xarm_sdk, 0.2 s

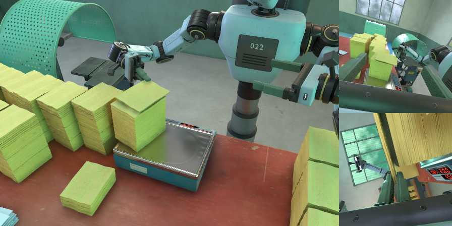R 265 -374 282, 47 86 -21, -10 -18 -98, 8. L 448 57 498, -25 -97 -7, -97 25 6, 110. Camera 1124 56 860, -74 -29 -61, -36 93 0
right.set_servo_cartesian([264.8, -373.7, 281.9, -102.0, 0.0, -28.4])
right.set_gripper_position(61)
left.set_servo_cartesian([448.0, 57.1, 497.7, 141.3, -84.9, -65.7])
left.set_gripper_position(850)

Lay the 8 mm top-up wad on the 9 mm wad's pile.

right.set_servo_cartesian([265.0, -374.1, 304.2, -102.7, 0.2, -28.6])
right.set_gripper_position(1)
left.set_servo_cartesian([448.1, 57.1, 497.7, 141.2, -84.9, -65.6])
